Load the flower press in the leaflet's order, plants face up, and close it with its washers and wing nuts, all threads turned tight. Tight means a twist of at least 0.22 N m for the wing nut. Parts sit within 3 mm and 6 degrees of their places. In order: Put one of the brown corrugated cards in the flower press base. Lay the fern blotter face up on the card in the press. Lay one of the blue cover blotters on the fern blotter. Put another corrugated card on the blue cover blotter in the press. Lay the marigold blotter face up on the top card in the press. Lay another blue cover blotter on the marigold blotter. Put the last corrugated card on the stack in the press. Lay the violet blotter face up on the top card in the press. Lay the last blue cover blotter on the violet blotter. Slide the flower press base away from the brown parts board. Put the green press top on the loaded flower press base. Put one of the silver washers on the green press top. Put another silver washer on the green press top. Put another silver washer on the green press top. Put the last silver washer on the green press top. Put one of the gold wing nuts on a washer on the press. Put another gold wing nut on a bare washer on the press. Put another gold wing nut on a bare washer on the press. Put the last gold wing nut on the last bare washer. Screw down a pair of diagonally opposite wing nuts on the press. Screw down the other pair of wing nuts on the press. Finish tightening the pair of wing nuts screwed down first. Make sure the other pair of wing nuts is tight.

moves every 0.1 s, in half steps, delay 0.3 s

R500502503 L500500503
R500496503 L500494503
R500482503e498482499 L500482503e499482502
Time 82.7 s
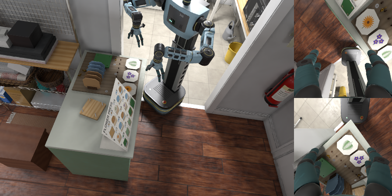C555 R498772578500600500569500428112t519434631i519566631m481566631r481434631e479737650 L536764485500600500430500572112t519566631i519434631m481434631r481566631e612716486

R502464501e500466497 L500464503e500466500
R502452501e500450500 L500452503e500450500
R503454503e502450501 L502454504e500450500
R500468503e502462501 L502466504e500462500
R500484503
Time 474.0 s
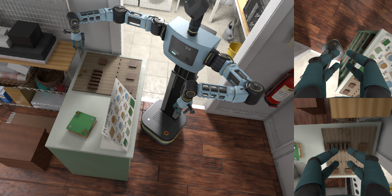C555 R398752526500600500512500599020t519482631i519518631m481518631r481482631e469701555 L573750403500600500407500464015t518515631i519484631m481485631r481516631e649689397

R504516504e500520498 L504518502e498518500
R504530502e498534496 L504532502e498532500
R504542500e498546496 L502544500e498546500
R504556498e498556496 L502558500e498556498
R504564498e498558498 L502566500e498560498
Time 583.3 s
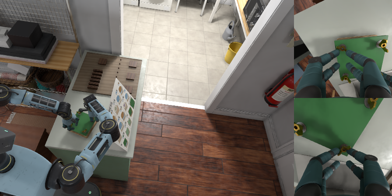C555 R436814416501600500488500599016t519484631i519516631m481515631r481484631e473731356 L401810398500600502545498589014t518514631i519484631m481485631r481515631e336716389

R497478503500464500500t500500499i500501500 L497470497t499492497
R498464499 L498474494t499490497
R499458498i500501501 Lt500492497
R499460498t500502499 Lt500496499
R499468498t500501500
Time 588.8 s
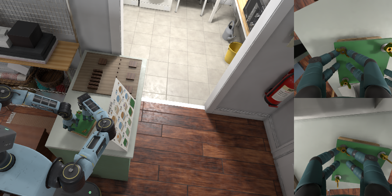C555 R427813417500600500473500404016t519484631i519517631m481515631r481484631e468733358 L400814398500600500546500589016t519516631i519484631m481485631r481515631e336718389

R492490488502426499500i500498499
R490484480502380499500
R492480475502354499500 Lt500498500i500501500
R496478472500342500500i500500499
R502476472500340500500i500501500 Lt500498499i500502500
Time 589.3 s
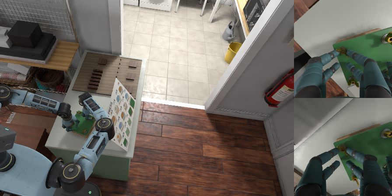C555 R427813419500600500440500420015t519484631i519516632m481515631r481484631e467733358 L400814397500600500562500579016t519516631i519484631m481485631r481515631e335718389

R506478473500338500500
R513484475500338500500
R516490478500338500500
R522494483500338500500
R523498487500336500500
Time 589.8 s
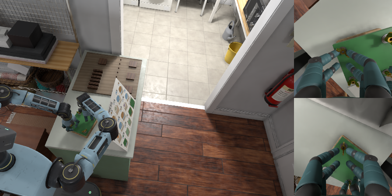C555 R427809414500600501538501408014t519484631i519515631m481515631r481484631e472730356 L400814397500600500562500579015t519516631i519484631m481485631r481515631e335718389

R525498492500336500500
R525498499500336500500
R525498505500338500500
R522500510500340500500
R517504514502344499500
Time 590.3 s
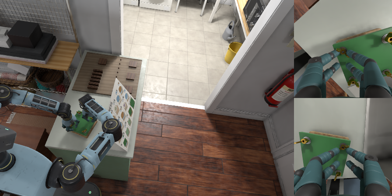C555 R431808412499600500600501493015t519484631i519515631m481515631r481484631e477728354 L400814397500600500562500579015t519516631i519484631m481485631r481515631e335718389

R513508515502352499500
R509518514502368499500
R506526513500390500500
R503524510500426500500
hold
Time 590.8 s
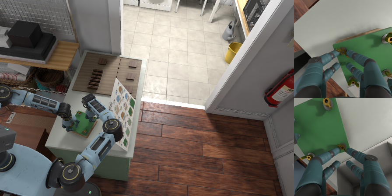C555 R435808414499600500553500585015t519484631i519515631m481515631r481484631e477728354 L400814397500600500562500579015t519516631i519484631m481485631r481515631e335718389

hold
Li500502499
hold
hold
hold
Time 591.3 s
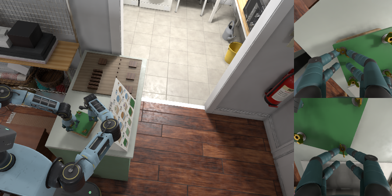C555 R436812416500600499506501600015t519484631i519515631m481515631r481484631e474730355 L400814397500600500562500579015t519516631i519484631m481485631r481515631e335718389

hold
hold
hold
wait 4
Li500502500
hold
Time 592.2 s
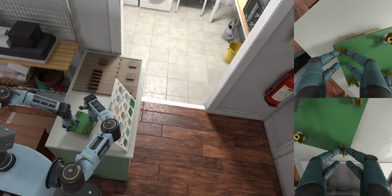C555 R436812416500600500506500600015t519484631i519515631m481515631r481484631e474730355 L400814397500600500562500579015t519516631i519484631m481485631r481515631e335718389

hold
hold
hold
hold
hold
Li500502499
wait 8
Lt499498500
hold
hold
hold
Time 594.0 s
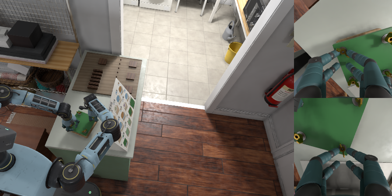C555 R436812416500600500506500600015t519484631i519515631m481515631r481484631e474730355 L400814397500600500562500579015t519516631i519485631m481485631r481515631e335718389

Lt500498499
hold
hold
hold
hold
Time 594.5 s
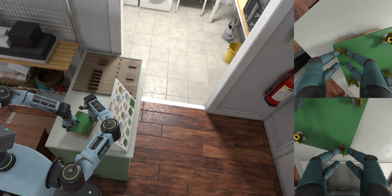C555 R436812416500600500506500600015t519484631i519515631m481515631r481484631e474730355 L400814397500600500562500579015t518515631i519485631m481485631r481515631e335718389

Lt501498500
hold
hold
hold
Lt500499499i500501500
hold
Lt499499499
hold
hold
hold
Lt500499500
hold
hold
Lt500500499
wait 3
Lt499499500i500500499
hold
Lt499499501
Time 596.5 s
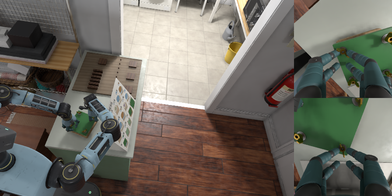C555 R436812416500600500506500600015t519484631i519515631m481515631r481484631e474730355 L400814397500600500562500579015t519516630i519485631m481485631r481515631e335718389

hold
Li500501500
Lt500499500
hold
hold
Lt501500500
Li500501501
hold
Lt500500499
Li500501500
hold
hold
Lt499499500i500501499
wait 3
Lt500499500
hold
Li500500499
hold
